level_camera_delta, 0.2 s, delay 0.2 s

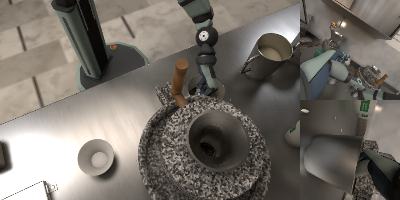R 156 700 332, -50 72 -49, 65 -6 -76, 0, tips 13 36 103, 14 45 106, 5 38 53, -8 28 54. L 281 351 739, -48 12 -87, -88 0 48, 81, tips 13 10 103, 18 -89 104, 3 -89 105, -11 -90 102. Camera 768, -1 91 42, 100 1 0

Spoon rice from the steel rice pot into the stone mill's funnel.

R508510509518512485501t501510496i501493498m500500500r500500500 L500500500500500500500
